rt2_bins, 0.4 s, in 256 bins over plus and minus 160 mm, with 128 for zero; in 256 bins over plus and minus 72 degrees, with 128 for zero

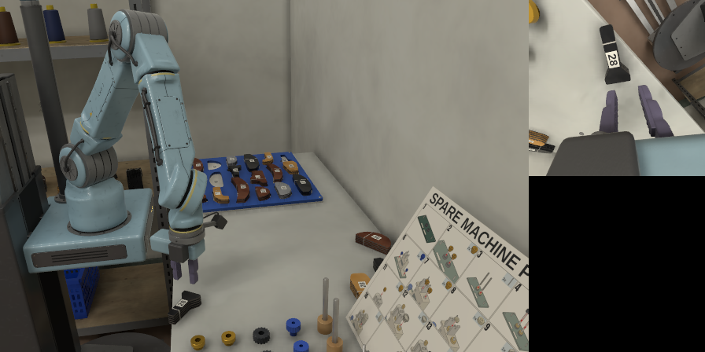R 308 -371 843, -1 0 -100, -84 54 1, 28. Base. Camera 350 -1164 1367, 13 92 -37, 99 -15 -3

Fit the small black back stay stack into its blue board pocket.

0 120 106 122 128 127 126 156 128 128 128
